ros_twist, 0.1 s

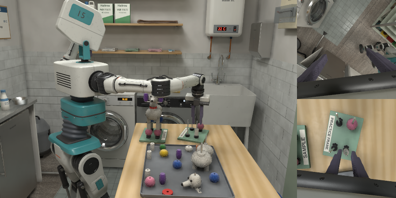R 485 -502 114, 15 7 -99, 48 -88 1, 31. L 350 476 437, 0 0 -100, 0 -100 0, 128. Base. Camera -689 -1346 621, 66 71 -25, 73 -68 1

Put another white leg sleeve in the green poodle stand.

right_twist: {linear: {x: -0.031, y: 0.009, z: 0.161}, angular: {x: 0.04, y: -0.04, z: 0.72}}
right_gripper: {position: 0.031}
left_twist: {linear: {x: 0.000, y: 0.000, z: 0.000}, angular: {x: 0.00, y: 0.00, z: 0.00}}
left_gripper: {position: 0.128}
cmd_vel: {linear: {x: 0.000, y: 0.000}, angular: {z: 0.00}}
